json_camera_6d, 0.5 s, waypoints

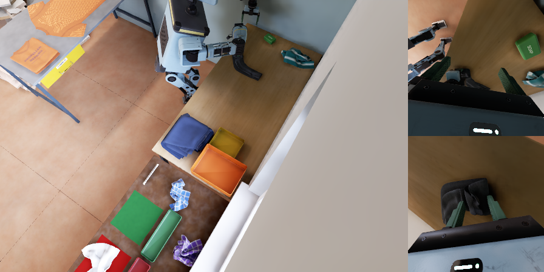R 289 -703 2126, 5 78 62, -4 -62 79, 51. L 377 -946 2068, -2 60 80, 97 19 -11, 110. Base. Camera 1725, -3 -39 -92
{"right": {"position": [0.289, -0.703, 2.126], "rotation": [-0.998, 0.067, -0.001, -0.042, -0.618, 0.785], "gripper": 0.051}, "left": {"position": [0.377, -0.946, 2.068], "rotation": [0.222, -0.777, 0.589, 0.975, 0.192, -0.114], "gripper": 0.110}, "base": [0.000, 0.000, 0.000]}

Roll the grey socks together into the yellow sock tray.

{"right": {"position": [0.289, -0.697, 2.131], "rotation": [-0.998, 0.068, 0.000, -0.042, -0.619, 0.784], "gripper": 0.041}, "left": {"position": [0.377, -0.946, 2.068], "rotation": [0.212, -0.781, 0.587, 0.977, 0.183, -0.111], "gripper": 0.110}, "base": [0.000, 0.000, 0.000]}
